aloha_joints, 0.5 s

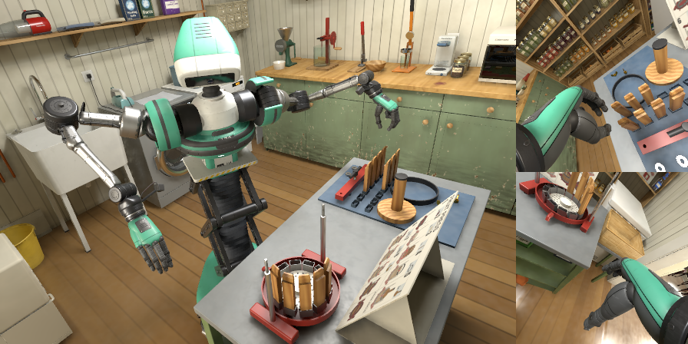R joints 25 116 -48 135 -119 20 -141, 367 -346 136, 0 -1 -100, 96 26 0, 96, tips 15 -12 123, 21 105 125, 4 106 125, -12 107 122, -28 104 102. L joints 129 131 -96 104 76 -77 -4, 251 665 251, 0 -1 -100, -90 -43 0, 23, tips 15 -28 124, 23 -66 125, 6 -66 125, -10 -40 66, -21 -39 59. Torso joints 258. Base. Camera 1156 -315 808, -80 33 -50, 43 90 -10
[2.260, 2.294, -1.668, 1.819, 1.323, -1.345, -0.063, 0.24, 0.015, -0.028, 0.124, 0.023, -0.066, 0.125, 0.006, -0.066, 0.125, -0.010, -0.040, 0.066, -0.021, -0.039, 0.059, 0.429, 2.026, -0.837, 2.355, -2.069, 0.342, -2.467, 1.00, 0.015, -0.012, 0.123, 0.021, 0.105, 0.125, 0.004, 0.106, 0.125, -0.012, 0.107, 0.122, -0.028, 0.104, 0.102, 0.258, 0.000, 0.000, 0.000]

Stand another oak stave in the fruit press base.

[2.257, 2.294, -1.665, 1.844, 1.313, -1.350, -0.041, 0.24, 0.015, -0.028, 0.124, 0.023, -0.066, 0.125, 0.006, -0.066, 0.125, -0.010, -0.040, 0.066, -0.021, -0.039, 0.059, 0.411, 2.027, -0.831, 2.336, -2.042, 0.323, -2.495, 1.00, 0.015, -0.012, 0.123, 0.021, 0.105, 0.125, 0.004, 0.106, 0.125, -0.013, 0.107, 0.122, -0.028, 0.104, 0.102, 0.258, 0.016, -0.043, -0.009]
